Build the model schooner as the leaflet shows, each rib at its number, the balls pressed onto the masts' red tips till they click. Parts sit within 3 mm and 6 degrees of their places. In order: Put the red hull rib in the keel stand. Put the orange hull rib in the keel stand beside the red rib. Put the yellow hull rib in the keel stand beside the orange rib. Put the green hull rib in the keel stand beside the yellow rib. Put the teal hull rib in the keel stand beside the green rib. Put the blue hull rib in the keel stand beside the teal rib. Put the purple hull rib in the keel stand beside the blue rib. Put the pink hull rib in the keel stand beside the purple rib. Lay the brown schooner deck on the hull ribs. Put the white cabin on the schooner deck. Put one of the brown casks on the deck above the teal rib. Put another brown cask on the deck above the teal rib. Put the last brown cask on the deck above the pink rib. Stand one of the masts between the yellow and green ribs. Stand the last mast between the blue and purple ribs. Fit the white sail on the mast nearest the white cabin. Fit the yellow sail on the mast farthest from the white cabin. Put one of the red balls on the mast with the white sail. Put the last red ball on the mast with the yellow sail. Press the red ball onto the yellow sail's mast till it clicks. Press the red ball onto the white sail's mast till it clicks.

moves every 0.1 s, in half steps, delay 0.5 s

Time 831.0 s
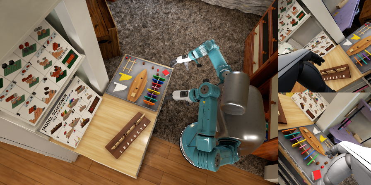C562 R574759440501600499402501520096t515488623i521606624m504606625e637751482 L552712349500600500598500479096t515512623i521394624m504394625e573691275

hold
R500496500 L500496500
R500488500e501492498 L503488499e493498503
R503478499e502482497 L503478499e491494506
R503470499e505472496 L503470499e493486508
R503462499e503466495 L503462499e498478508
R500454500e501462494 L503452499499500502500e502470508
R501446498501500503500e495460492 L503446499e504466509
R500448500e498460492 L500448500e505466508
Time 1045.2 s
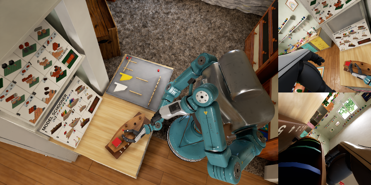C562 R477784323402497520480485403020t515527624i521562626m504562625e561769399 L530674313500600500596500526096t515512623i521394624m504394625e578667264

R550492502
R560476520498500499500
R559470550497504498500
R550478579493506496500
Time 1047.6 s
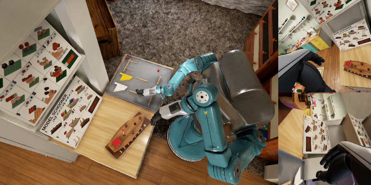C562 R501784407437561548423455455018t515530624i521563625m504563626e593771452 L530674313500600500597500526096t515512623i521394624m504394625e578667264

R465508593473522483500
R462508594474522482500e478464529
R460506593475522483500e472464527
R460506593474522484500
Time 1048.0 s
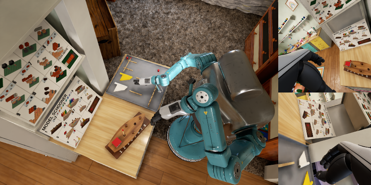C562 R497786427453577543412459477018t515530624i521563625m504563626e594764462 L530674313500600500596500526096t515512623i521394624m504394625e578667264

R460508593473522483500
R460510593474522482500
R460512593475520483500
R462516594474520484500
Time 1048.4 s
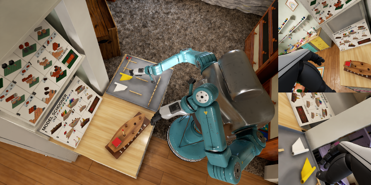C562 R491788444468588535406467496018t515530624i521563625m504563626e590757468 L530674313500600500597500526096t515512623i521394624m504394625e578667264

R461526595476520485500
R462538594479518488500
R467548578485514491500
R479552550490508494500
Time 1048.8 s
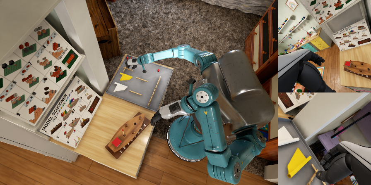C562 R483790463484597521403480517018t515530624i521563625m504563626e583751472 L530674313500600500596500526096t515512623i521394624m504394625e578667264

R490544524496504495500
hold
R499506502
hold
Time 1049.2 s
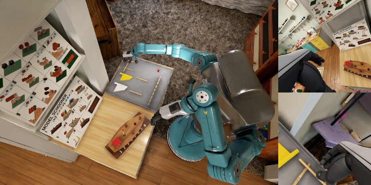C562 R474796484498600503406497534018t515530624i521563625m504563626e572747470 L530674313500600500596500526096t515512623i521394624m504394625e578667264

hold
R508508498500502500500
R514516497
R511522497
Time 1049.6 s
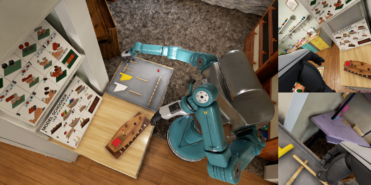C562 R472803489500600500407501537018t515530624i521563625m504563626e565747466 L530674313500600500596500526096t515512623i521394624m504394625e578667264

R504526498500502500500
R500528500
R500526500
R500520500
R500512500
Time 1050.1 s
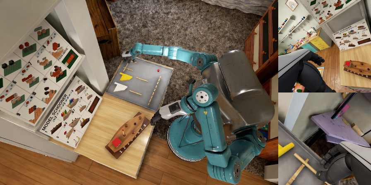C562 R473805489500600500407500537018t515530624i521563625m504563626e566748466 L530674313500600500596500526096t515512623i521394624m504394625e578667264

R500506500
hold
hold
hold
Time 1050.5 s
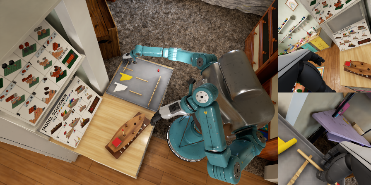C562 R474810488500600500408500538018t515530624i521563625m504563626e566750464 L530674313500600500596500526096t515512623i521394624m504394625e578667264

Rt500505500i501495500m500494500
hold
Ri500495500m500494500
Rt500504500i500495500m500494500
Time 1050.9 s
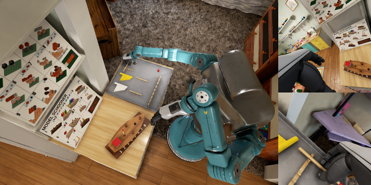C562 R474812488500600500408500538018t515530624i521563625m504563626e565750464 L530674313500600500596500526096t515512623i521394624m504394625e578667264

Rt500504500i500495500m500494500
Rt500501500i500495500m500499499
Rt500499500i500496500
Rt501505498i499498499m501496498
Rt501510497i499496498m501494499
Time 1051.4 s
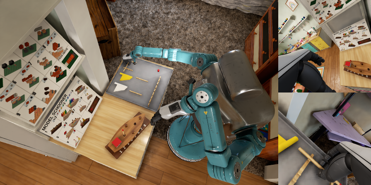C562 R474812488500600500408500538008t515535624i521559625m504557626e565750464 L530674313500600500596500526096t515512623i521394624m504394625e578667264

Rt501511497i499496498
hold
Rt501508498i500495498m500495498
Rm500495497
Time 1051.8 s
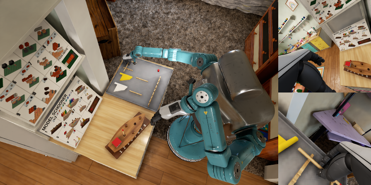C562 R474812488500600500408500538006t515535625i521555626m504556625e565750464 L530674313500600500596500526096t515512623i521394624m504394625e578667264

hold
hold
hold
hold
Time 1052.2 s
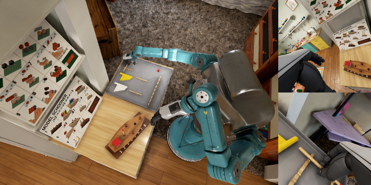C562 R474812488500600500408500538003t515537624i521555625m504554627e565750464 L530674313500600500596500526096t515512623i521394624m504394625e578667264

hold
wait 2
R500486500
R501462498
R505440477502498501500
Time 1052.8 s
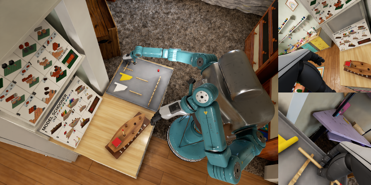C562 R474812488500600500408500538003t515536624i521554625m504554626e565750464 L530674313500600500596500526096t515512623i521394624m504394625e578667264

R508430444505496503500t500509497m500497499
R512438414512492503500
R515450399521488504500
R513462398529484506500
R513472405531482507500
